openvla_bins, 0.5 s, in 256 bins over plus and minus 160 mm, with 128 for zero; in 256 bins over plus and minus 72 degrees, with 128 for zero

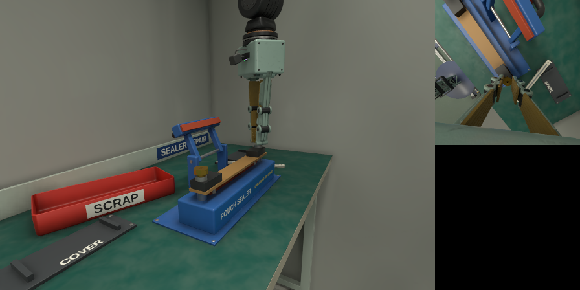R 117 -28 661, 3 97 23, -27 -21 94, 24. Camera 257, -3 -97 -23

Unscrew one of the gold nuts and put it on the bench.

128 128 128 126 51 110 0
